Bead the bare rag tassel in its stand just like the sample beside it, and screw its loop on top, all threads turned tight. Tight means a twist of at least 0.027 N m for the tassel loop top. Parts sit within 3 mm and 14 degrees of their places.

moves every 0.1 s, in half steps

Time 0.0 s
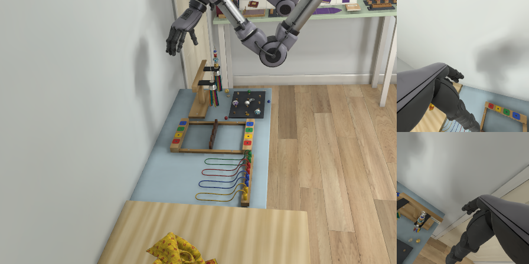C535 R515627678500600500402500518096t515488623i526605624m505606625r484606622l460602603e590637696 L471625569491600501580507560096t515512623i526395624m505394625r484394622l460398603e550633554

hold
hold
R502504498496500501500
R503510495492502500500
R505518493486504501500
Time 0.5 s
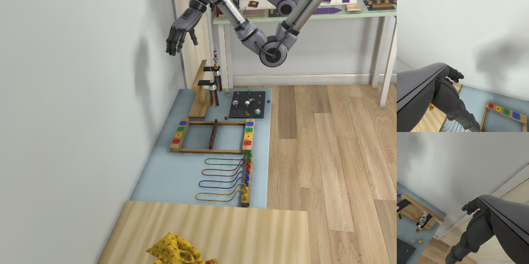C535 R516628677500600496402501519096t515488623i526605624m505606625r484606622l460602603e591637697 L471625569491600501580506560096t515512623i526395624m505394625r484394622l460398603e550633554

R508522490480506502500
R514526487471508499500
R519530482465512497500
R524532479456516496500
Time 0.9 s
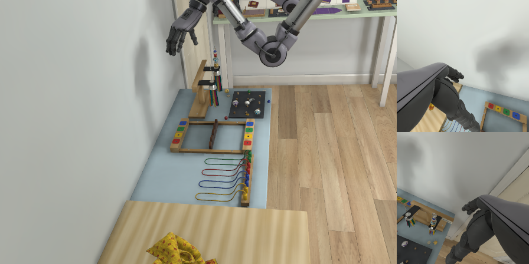C535 R519634673500597474403506525096t515488623i526605624m505606625r484606622l460602603e599638702 L471625569491600501580506560096t515512623i526395624m505394625r484394622l460398603e550633554

R530532476448520494500
R536526477442522487500
R540518476435528482500
R543510480428536475500
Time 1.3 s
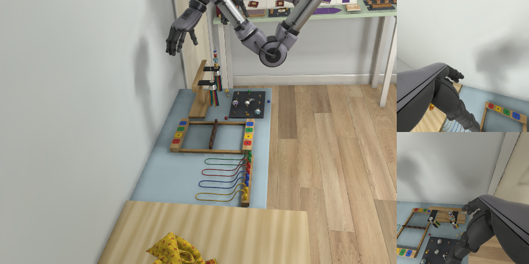C535 R526638667500580440410526534096t515488623i526605624m505606625r484606622l460602603e613635712 L471625569491600501580506560096t515512623i526395624m505394625r484394622l460398603e550633554

R542502488423542468500
R538492499417550459500
R532484510415556451500
R523478524412562446500
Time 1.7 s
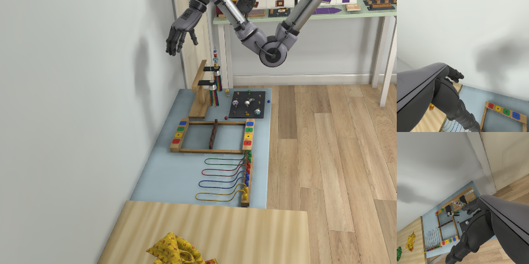C535 R534634666485528405442575531096t515488623i526605624m505606625r484606622l460602603e629627723 L471625569491600502580506560096t515512623i526395624m505394625r484394622l460398603e550633554

R512478541413566439500
R501480559412572433500
R490488575415574429500
R484498589419578428500
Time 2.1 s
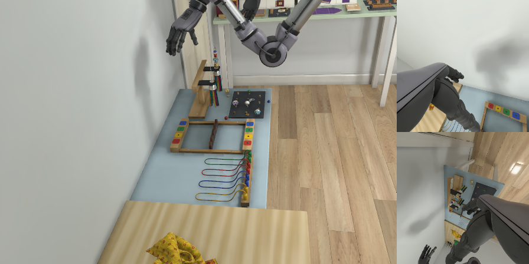C535 R532629677445491417490599496096t515488623i526605624m505606625r484606622l460602603e641612734 L471625569491600502580506560096t515512623i526395624m505394625r484394622l460398603e550633554

R480510598423580429500
R481522603428580430500
R484532607430580432500
R490540608435578437500
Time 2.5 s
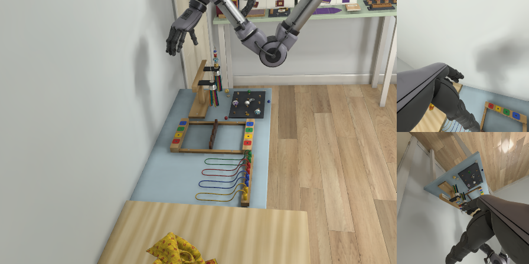C535 R526635705403504475520573435096t515488623i526605624m505606625r484606622l460602603e644596742 L471625569491600502580506560096t515512623i526395624m505394625r484394622l460398603e550633554

R496546605442574444500
R502548597449572449500
R508546586457566455500
R511544577464560460500
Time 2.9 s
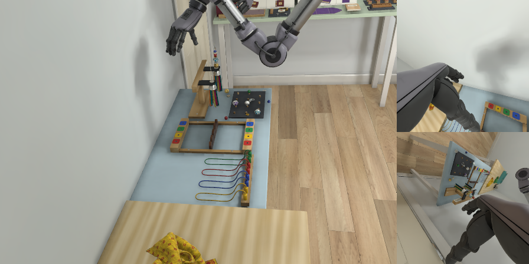C535 R528646726409538517500540408096t515488623i526605624m505606625r484606622l460602603e643584746 L471625569491600501580506560096t515512623i526395624m505394625r484394622l460398603e550633554

R513540569469554467500
R512532555477546474500
R512526541484536481500
R507516527489524486500
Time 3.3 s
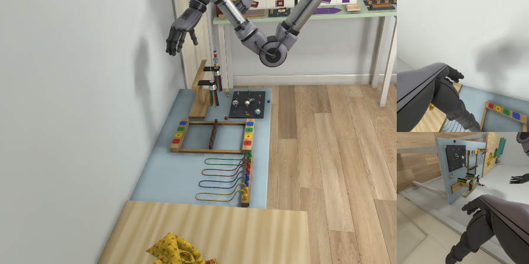C535 R531653738426557535477527407096t515488623i526605624m505606625r484606622l460602603e640578749 L471625569491600501580506560096t515512623i526395624m505394625r484394622l460398603e550633554

R505510515492514491500
R502504508
hold
hold
hold
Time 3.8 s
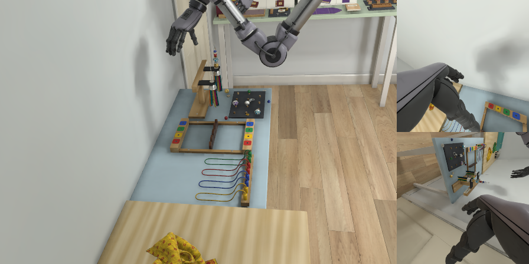C535 R531654740429560537473525407096t515488623i526605624m505606625r484606622l460602603e639576749 L471625569491600501580507560096t515512623i526395624m505394625r484394622l460398603e550633554

R498498500498504500500
R495496507492516502500
R491492518482532501500
R489490527472550501500
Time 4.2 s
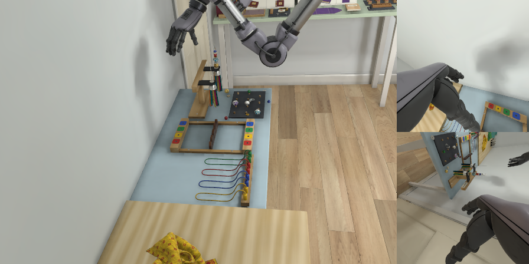C535 R530653743435563542458517411096t515488623i526605624m505606625r484606622l460602603e640578749 L471625569491600501580507560096t515512623i526395624m505394625r484394622l460398603e550633554

R486488535462564503500
R489488539450578505500
R493490538440586507500
R497494537430596509500
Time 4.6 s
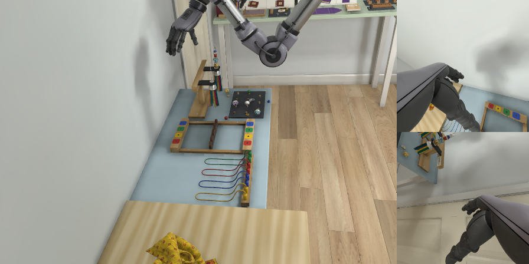C535 R529652751460580545415485450096t515488623i526605624m505606625r484606622l460602603e643585746 L471625569491600501580507560096t515512623i526395624m505394625r484394622l460398603e550633554

R502498532425600512500
R507504525421600513500
R509510517421596513500
R509514506421594513500
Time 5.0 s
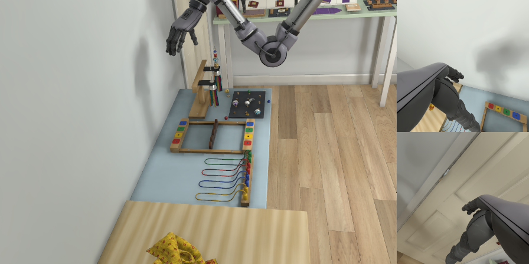C535 R531653754475595520407471521096t515488623i526605624m505606625r484606622l460602603e645596742 L471625569491600501580507560096t515512623i526395624m505394625r484394622l460398603e550633554

R511518496427588512500
R510518490435578510500
R510516486444566507500
R507514484454554505500
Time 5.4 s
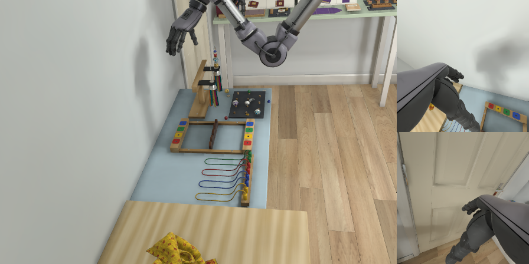C535 R533657751469594485443494582096t515488623i526605624m505606625r484606622l460602603e645606736 L471625569491600501580507560096t515512623i526395624m505394625r484394622l460398603e550633554

R506510487468538502500
R504508491480524502500
R501502496492512500500
hold
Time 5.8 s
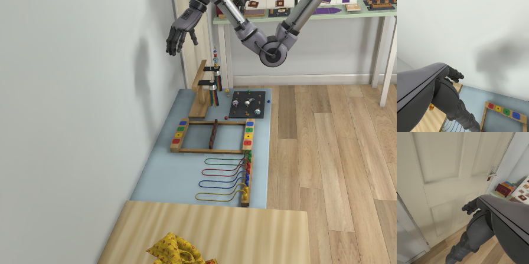C535 R534658749465591478457505590096t515488623i526605624m505606625r484606622l460602603e644610734 L471625569491600501580506560096t515512623i526395624m505394625r484394622l460398603e550633554

R500500500500500500500
hold
hold
B499503501
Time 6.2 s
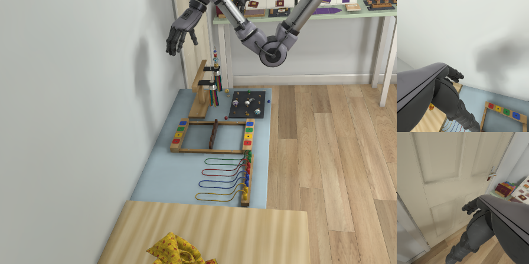C535 R534658749465591478457505590096t515488623i526605624m505606625r484606622l460602603e644610734 L471625569491600501580506560096t515512623i526395624m505394625r484394622l460398603e550633554

B495510505
B489519510
B484529515
B479539520
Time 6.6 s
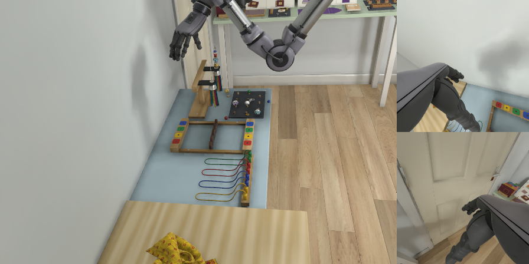C535 R533658739466591477454505589096t515488623i526605624m505606625r484606622l460602603e644610727 L475625558491600501578506562096t515512623i526395624m505394625r484394622l460398603e554633544

B475546524
B471552527
B469556528
B467559530
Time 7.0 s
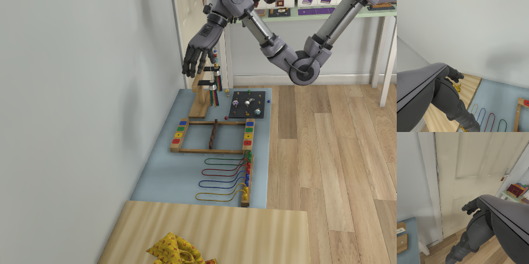C535 R531658704468591475447505585096t515488623i526605624m505606625r484606622l460602603e642610705 L489625518491600500572507569096t515512623i526395624m505394625r484394622l460398603e567633516

B467559531
B467558531
B468557530
B472552526
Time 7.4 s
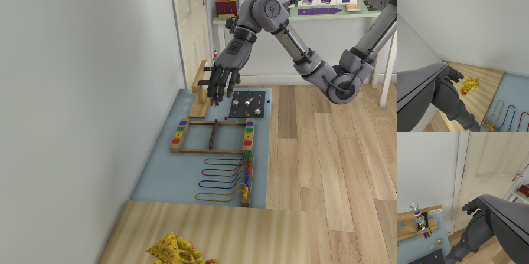C535 R532659669471591472439505579096t515488623i526605624m505606625r484606622l460602603e643610680 L507625480491600499566507575096t515512623i526395624m505394625r484394622l460398603e586633485

B475546523
B478540521
B483530516
B489521511
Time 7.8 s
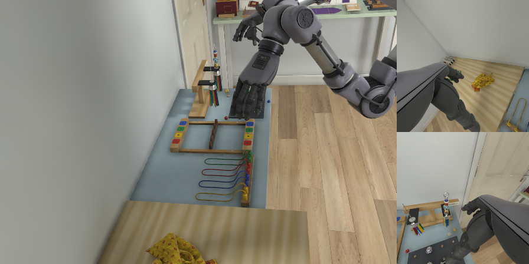C535 R535659647472591470435505576096t515488623i526605624m505606625r484606622l460602603e645610662 L520625457491600499562506579096t515512623i526395624m505394625r484394622l460398603e600633464

B494512506
hold
hold
hold
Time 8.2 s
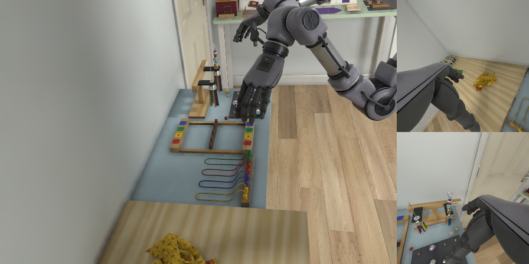C535 R535658645472591470435505576096t515488623i526605624m505606625r484606622l460602603e646610659 L522625455491600499561506579096t515512623i526395624m505394625r484394622l460398603e602633461

hold
hold
hold
R500504500 L500504500
R500514500e500514500 L500514500e500514500
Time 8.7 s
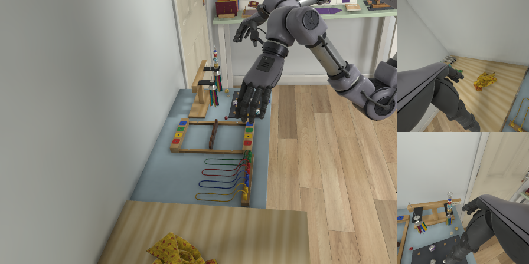C535 R535659645472591470435505575096t515488623i526605624m505606625r484606622l460602603e646611659 L522626455491600499561507579096t515512623i526395624m505394625r484394622l460398603e602633461

R500528500e500528502 L500530500e500530500
R500544500e500544498 L500544500e502542500
R500552500e502558489 L500552500e506546501
R500550500e502554491 L500550500e504546501
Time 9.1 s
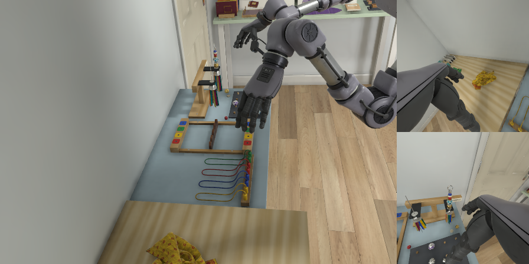C535 R535666645472591470435505575096t515488623i526605624m505606625r484606622l460602603e646620658 L522633455491600499561506579096t515512623i526395624m505394625r484394622l460398603e603641461

R500544500e501546496 L500544500e502542500
R500540500e500540500 L500538500e500540500
R500538498e500540502 L500538500e500540500
R500538500e498538502 L500540500e498540500
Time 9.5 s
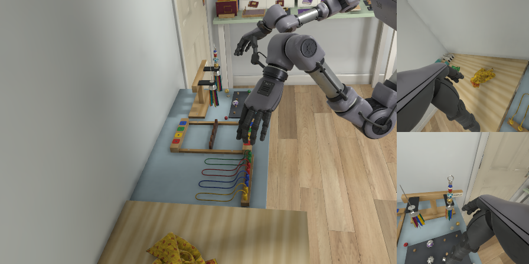C535 R535676645472591470435505576096t515488623i526605624m505606625r484606622l460602603e646629657 L522643455491600499561507579096t515512623i526395624m505394625r484394622l460398603e603649461

R500540500e498540502 L500540500e498542500
R500532500e498526511 L500530500e494538499
R500516500e496512513 L500516500e492524500
hold
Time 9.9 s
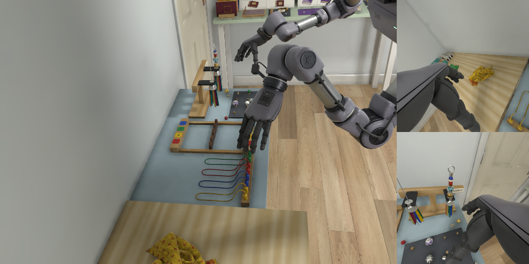C535 R535683645472591470435505576096t515488623i526605624m505606625r484606622l460602603e646635659 L522650455491600499561507579096t515512623i526395624m505394625r484394622l460398603e602657461

hold
hold
hold
hold
Rm500497500
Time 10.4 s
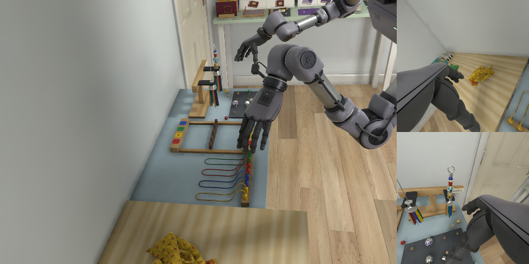C535 R535683645472591470435505576096t515488623i526605624m505606625r484606622l460602603e646634659 L522649455491600499561507579096t515512623i526395624m505394625r484394622l460398603e602657461

Rm500480498r501487501l501497502
Rm500453483r503461494l505476506
Ri500499500m500445459r505440468l511445493
Rm500462454r503450451l512441464
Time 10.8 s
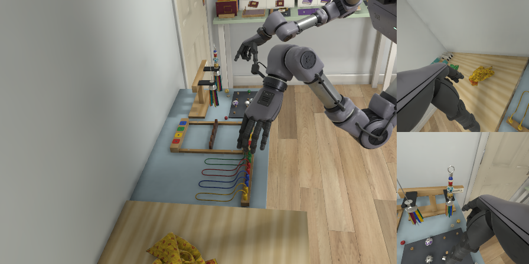C535 R535683645472591470435505576079t515488623i526605625m505558607r488563613l467573609e646634659 L522650455491600499561506579096t515512623i526395624m505394625r484394622l460398603e602657461

Rm500485468r501477454l507465452
hold
Rl500500489
Rt500501500i500498501m500500499r500500497l500501496
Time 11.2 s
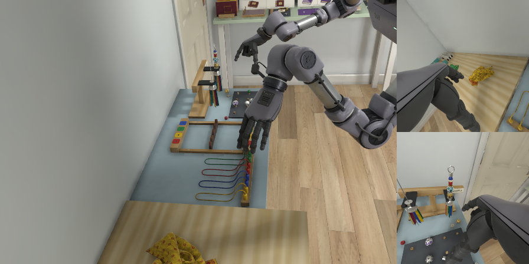C535 R535683645472591470435505576071t515488623i526604624m505543575r489540567l473537562e646634659 L522650455491600499561506579096t515512623i526395624m505394625r484394622l460398603e602657461

R496508503t500504501i499492501
R491518508500502500500t500507501i499488501
R481536520500506500500t500509501i499488500
R469554530500508500500t500510501i499490495
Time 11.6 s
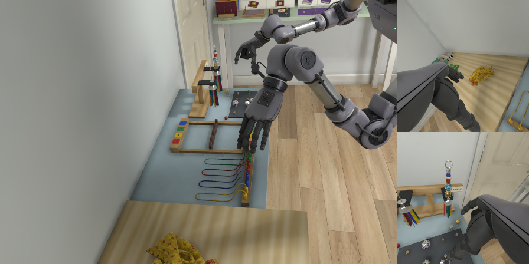C535 R532688648472591471437505577055t515497624i524590626m505543574r489540566l473538559e645641655 L522650455491600499561507579096t515512623i526395624m505394625r484394622l460398603e602657461

R460572538500510500500t500510498i499490491
R455582543500512502500t500511493i499490487
R454586546500512502500t500511488i499491489
R454586547502512500500t500510486i499491493
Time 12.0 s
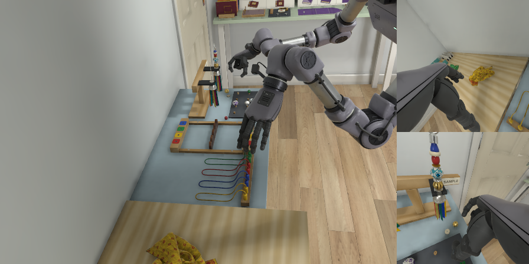C535 R523706657469591472443506582034t515511615i524576611m505543574r489540566l473538559e636655640 L522650455491600499561507579096t515512623i526395624m505394625r484394622l460398603e602657461

R456580545502512500500t500510490i499492497
R461572540500510502500t500510495i500497499
R470558532502508502500t500503499i500497500
R481536520502506500500t500503500
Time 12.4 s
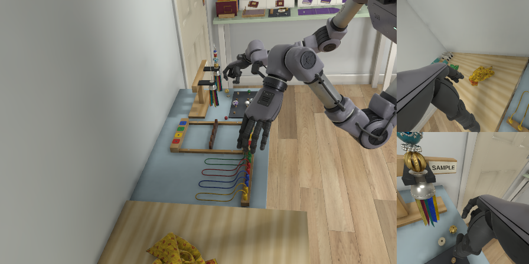C535 R515719664468591474448505585022t515520608i523570610m505543574r489540566l473538559e622659631 L522650455491600499561507579096t515512623i526395624m505394625r484394622l460398603e602657461

R490520512i500497499
Rt500499500i500499500
Rt500502500
R500500500500502500500t500504499i500496499m500500499r500500499l500500499
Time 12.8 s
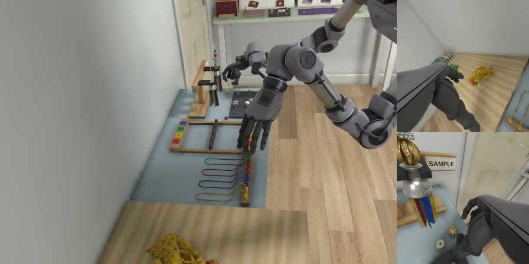C535 R514721665468591475448505585019t516522609i523569609m505543574r489540566l473538559e619659629 L522650455491600499561507579096t515512623i526395624m505394625r484394622l460398603e602657461

Rt500501500i500501500r500500499l500499500
Rt500501500m500501500r500500501
Rt500499500m500500501r500500501l500500501
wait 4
R500500502
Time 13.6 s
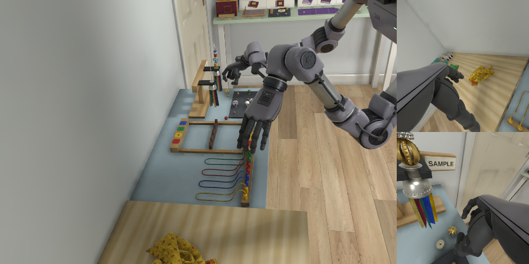C535 R514721665468591475449505586019t515523608i523570609m505543575r489540566l473538560e619659629 L522650455491600499561507579096t515512623i526395624m505394625r484394622l460398603e602657461

hold
hold
hold
R495508497
R489516494
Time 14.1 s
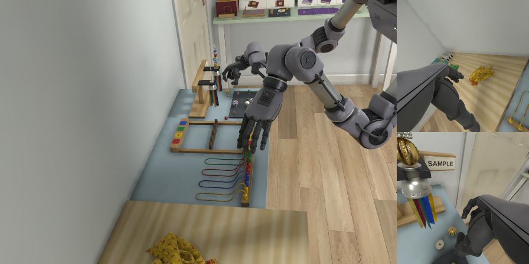C535 R514721665468591475449505586019t515523608i523570609m505543575r489540566l473538560e618659629 L522650455491600499561507579096t515512623i526395624m505394625r484394622l460398603e602657461

R481528487
R477536486502500502500
R483536487
R491528494
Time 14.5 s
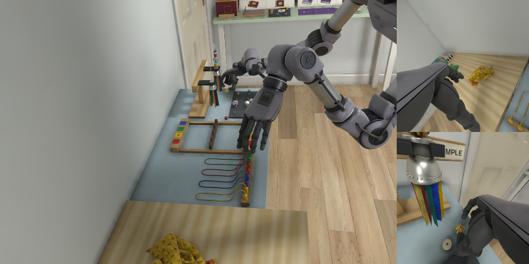C535 R510728663467591475449505586019t515523608i523570609m505543575r489540566l473538560e611660623 L522650455491600499561507579096t515512623i526395624m505394625r484394622l460398603e602657461

R498522498
R500518500
hold
R500504500
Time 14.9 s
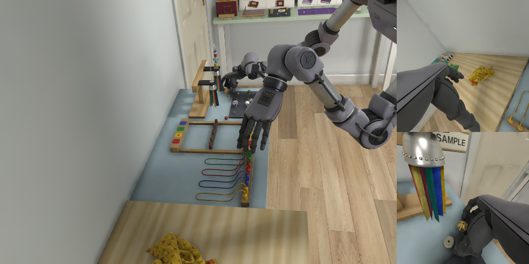C535 R510732662467591476449504586019t515523608i523570609m505543575r489540566l473538560e608659621 L522650455491600499561507579096t515512623i526395624m505394625r484394622l460398603e602657461

hold
hold
Rt500502500i500499500
Rt500505500i500495500
hold
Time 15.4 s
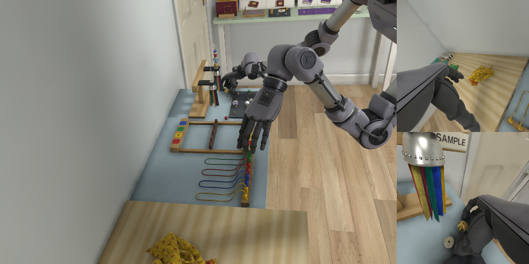C535 R510732662467591476449504586016t516525608i523568609m505543575r489540566l473538560e608659621 L522650455491600499561506579096t515512623i526395624m505394625r484394622l460398603e602657461

Ri500495500
Ri500495500
Rt500501500i500495500
Rt500502500i500495500
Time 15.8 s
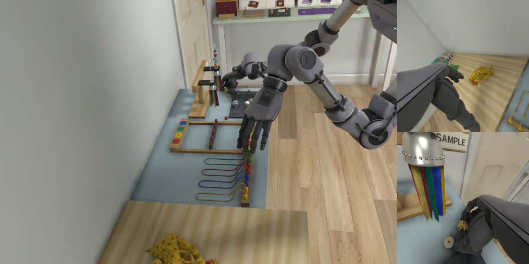C535 R510732662467591476449504586010t516528608i522562610m505543575r489540566l473538560e608659621 L522650455491600499561507579096t515512623i526395624m505394625r484394622l460398603e602657461

Rt500499500i500499500
Rt500502499i500498498m500500498r500500498l500500498
Rt501505498i500496497m500500497r500500497
Rt501506498i500495497m500500497r500500497l500500497
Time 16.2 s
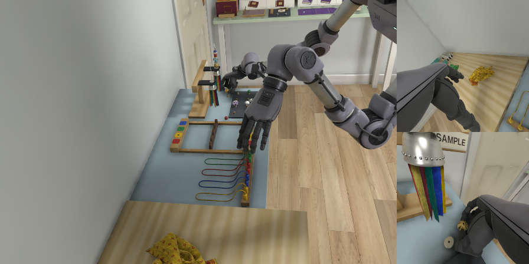C535 R510732662467591476449504586009t515528608i522561609m505543573r489540564l473538558e608659621 L522650455491600499561507579096t515512623i526395624m505394625r484394622l460398603e602657461

Rt501507498i500494498m500500497r500500497
Rm500500497r500500497l500500498
Rm500500497r500500497l500500498
Rm500500497r500500497l500500498
